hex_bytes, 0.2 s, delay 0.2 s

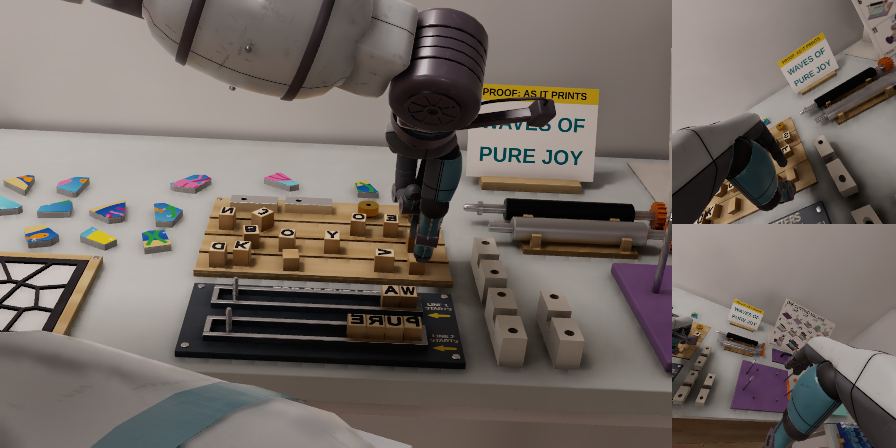R 384 189 652, 0 100 0, 37 0 93, 119, tips 21 -14 152, 30 130 154, 6 130 155. L 115 445 877, 0 100 0, 8 0 -100, 13, tips 21 -35 153, 23 -82 155, 8 -54 93. Camera 502, 2 45 90, 100 -5 0

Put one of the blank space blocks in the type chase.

7FF7FF8008008008000008008008008008008008008008008037E781E8017FF7F2E3B800800800800800800800800800
